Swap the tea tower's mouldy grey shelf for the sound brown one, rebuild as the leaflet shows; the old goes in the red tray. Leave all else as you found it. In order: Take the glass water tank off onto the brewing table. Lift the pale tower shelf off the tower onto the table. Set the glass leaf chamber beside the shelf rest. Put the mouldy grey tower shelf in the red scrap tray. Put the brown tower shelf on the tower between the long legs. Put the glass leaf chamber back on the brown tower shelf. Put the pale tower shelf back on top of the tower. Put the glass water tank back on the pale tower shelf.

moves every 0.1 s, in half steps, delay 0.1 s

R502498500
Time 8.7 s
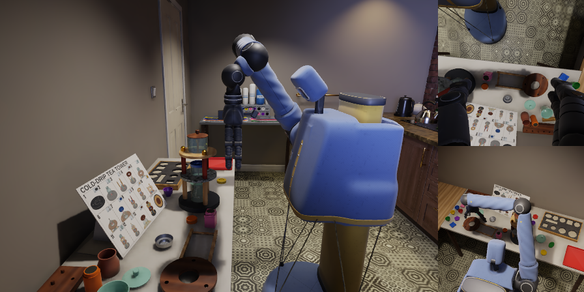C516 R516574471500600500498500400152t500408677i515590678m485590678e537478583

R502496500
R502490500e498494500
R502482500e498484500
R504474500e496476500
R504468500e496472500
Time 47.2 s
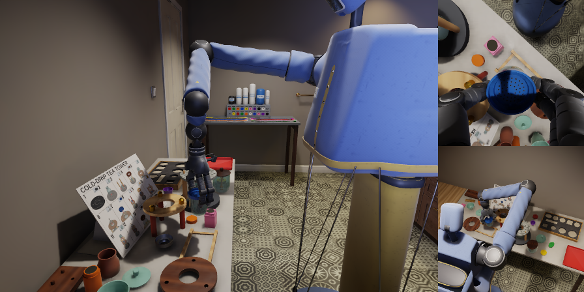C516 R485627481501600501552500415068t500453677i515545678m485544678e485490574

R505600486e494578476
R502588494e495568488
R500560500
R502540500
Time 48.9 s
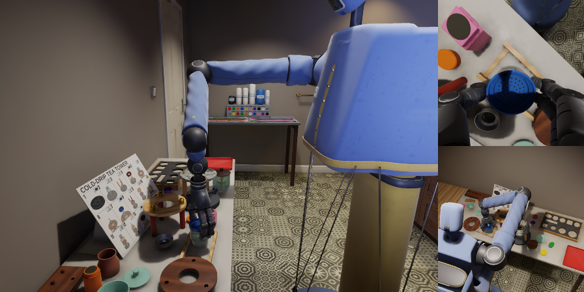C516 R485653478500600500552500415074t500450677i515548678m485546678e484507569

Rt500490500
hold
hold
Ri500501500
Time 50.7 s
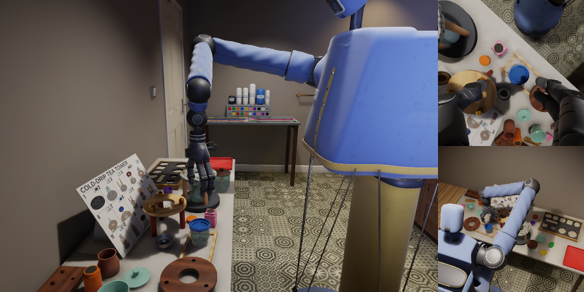C516 R484607492500600500552500415101t500438677i515561679m485561678e491474593

R494480602t500475500i500523500m500525500e530482598
R494498604500498498500t500477498i500526496m500522498e532498598
R492510604t500474491i500527490m500526490e532508594
R494518604t500476486i500525486m500524486e534512592
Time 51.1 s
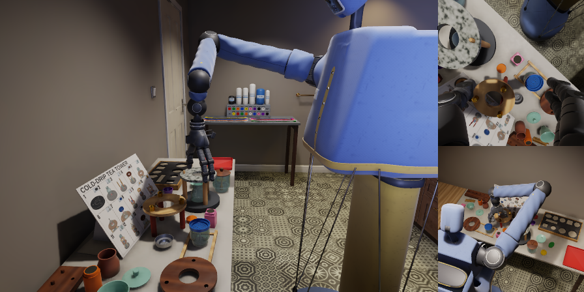C516 R482604514500600499554499416152t500409676i515590677m485589677e498472614

R494522602502498500500t500482488
R494522602t500489492
R494524602t500496497e541518585
R494526602i500501499e543516581
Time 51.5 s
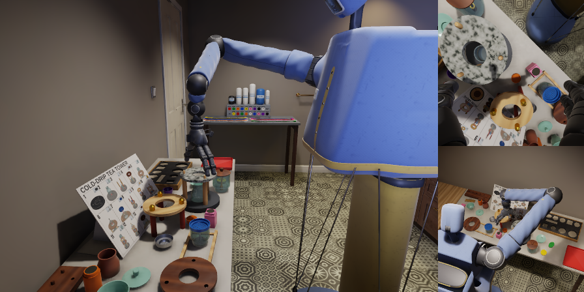C516 R480610537500600500555500416152t500388663i515610665m485610665e507475633

R494522596e543518575
R495520588502498500500e542520569
R496514564e531514548
R500508538e518508527
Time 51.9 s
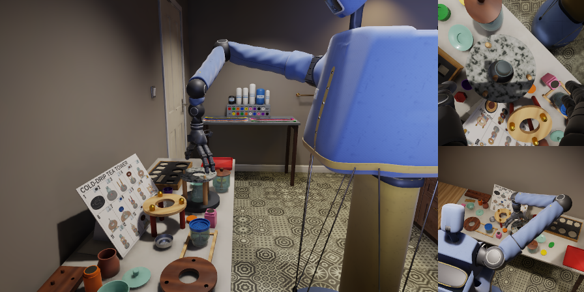C516 R479615558500600500555500417152t500388663i515611664m485611664e515478647

R499502514
R500500504
hold
hold
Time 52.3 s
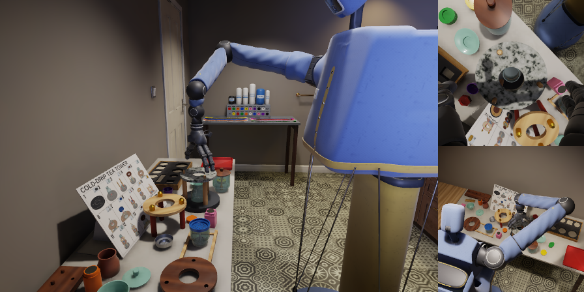C516 R478616561500600500555500417152t500388663i515611664m485611664e516478649

hold
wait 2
R502510498
R502524498
R502538498
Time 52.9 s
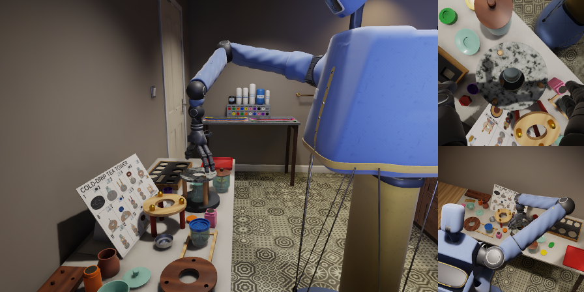C516 R478618562500600500555500417152t500388663i515611664m485611664e515480648

R502546498t500505503i500496503m500496503
R502540498t500503502i500498501m500498501e492526498
R504526498t500508505i500494504m500494504
R502510498t500499500i500499501m500500501
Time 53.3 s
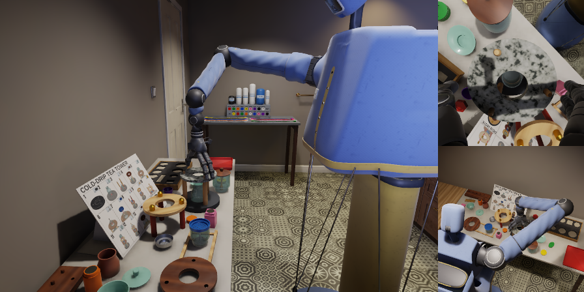C516 R478627562501600500555500417152t500391665i515608666m485608666e513485647

Rt500506503i500494503m500494503
Rt500499500i500500501m500500501
Rt500503502i500498502m500497502
Rt500498500i500501501m500500501
Rt500507505i500491506m500491506
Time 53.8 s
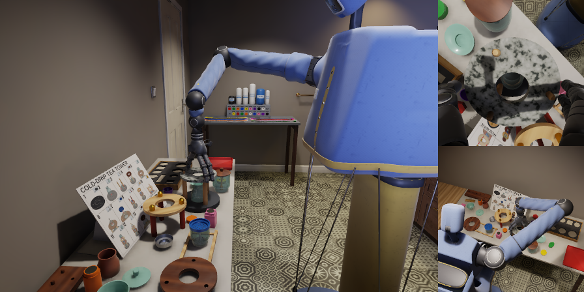C516 R478628562500600500555500417152t500394667i515605669m485605669e513485647

Rt500510507i500489507m500490507
Rt500505503i500494503m500496502
Rt500510504i500490504m500491503
Rt500518507i500484506m500485505
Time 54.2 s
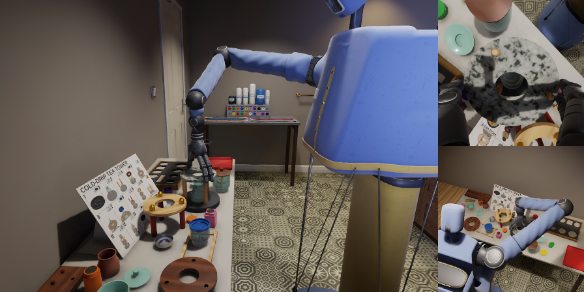C516 R478628562500600500555500417152t500398670i515601672m485601672e513485647

Rt500519507m500485506
Rt500519508i500483507m500485507
hold
Rm500484507
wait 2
R502490498
R502482498
R502474498
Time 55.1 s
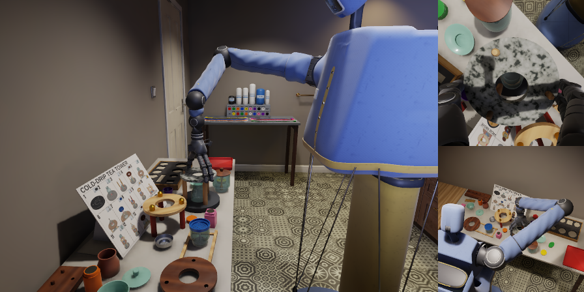C516 R478627562500600500555500417152t500399671i515600672m485600672e514485647

R502470498
R502468498
R504464500
R504448504e517470513
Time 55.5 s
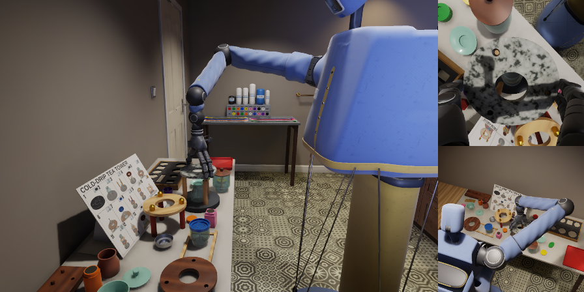C516 R478621562500600500555500417152t500399671i515599672m485599672e515481649

R503432512e527462522
R508434533e540466537
R513452555500498500500e551478551
R515478579e562496566
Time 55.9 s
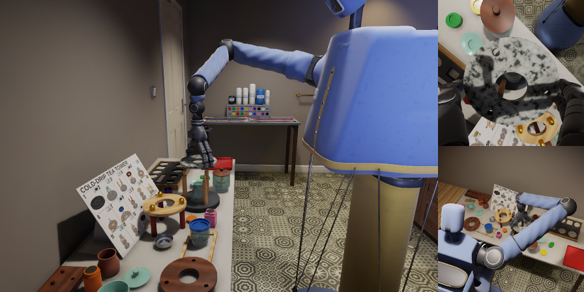C516 R479609567500600500556500417152t500399671i515599672m485599672e524474656

R518502597500498500500e568512570
R520518603e570522570
R518520601502498500500e572546575
R518520599502496500500e575560575
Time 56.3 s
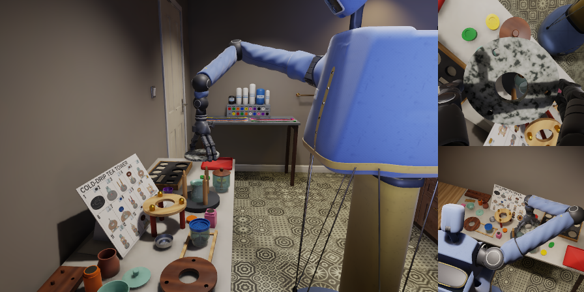C516 R483610588500600499557500418152t500399671i515599672m485599672e539479672

R520520601e578548567
R520520603502498500500e577532557
R520518601e577524551
R520520599500498500500
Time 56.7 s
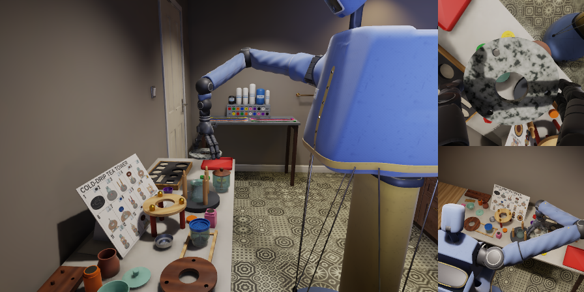C516 R486616611500600500559500419152t500399671i515599672m485599672e556486685

R516518599e579548547
R518520601502498500500
R520520603502498500500
R518518601502496502500m500486506
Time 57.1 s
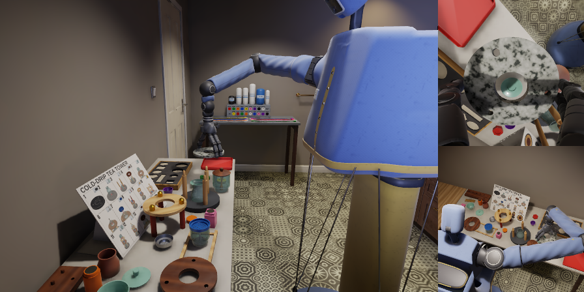C516 R490621633500600499560499420152t500399671i515599672m485599672e573495694

R518518601
R518520601502498500500e555518519
R518520601502498500500e553524517
R518518601e555532517
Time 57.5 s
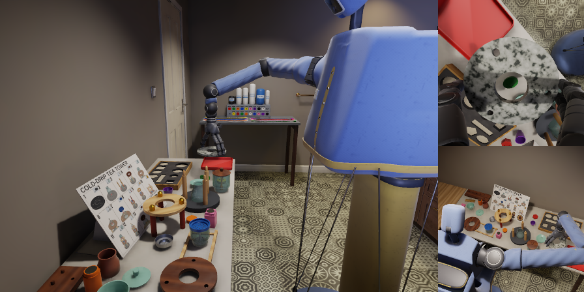C516 R494626656500600499562499422152t500399671i515599672m485599672e586500699

R520520601502498500500
R520518601
R520520601502498502500
R518522601502498502500
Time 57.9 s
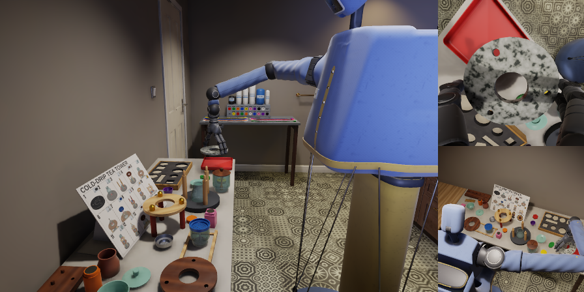C516 R498631679500600499563499423152t500399671i515599672m485599672e597505702

R518526597502498500500
R515544585502498500500
R512564569e486508499
R509578543e472508494
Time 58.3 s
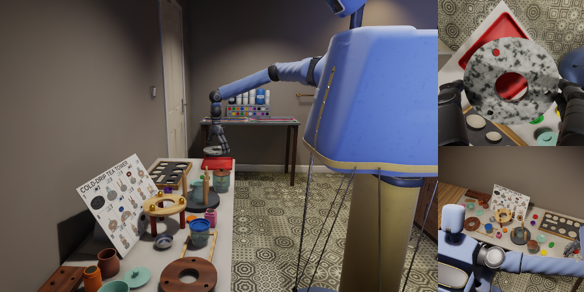C516 R501640699500600499565499424152t500399671i515599672m485599672e599507702

R503576518e465510490
R502556504e470514492
R502532498e482516495
R502512496e492514498
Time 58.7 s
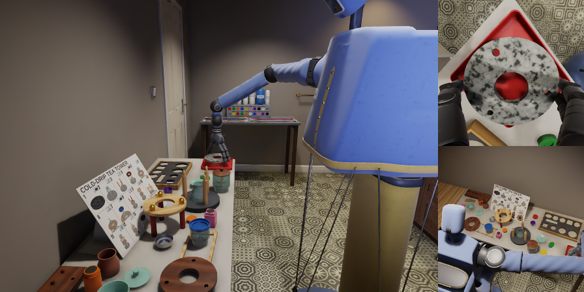C516 R501655704500600500565499424152t500399671i515599672m485599672e594509701

R502502496e494510498
hold
hold
hold
